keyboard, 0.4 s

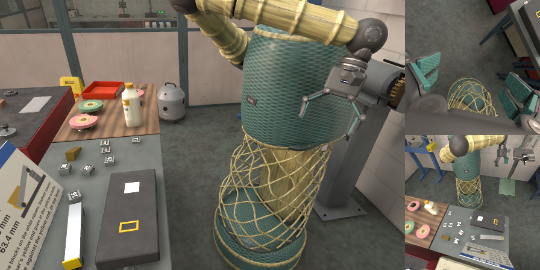R 332 317 565, -29 92 -28, -81 -8 59, 112. Camera 598, 1 53 85, 100 -2 0

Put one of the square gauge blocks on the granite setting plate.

> a70 f14 w11 k2 e6 j1 x11
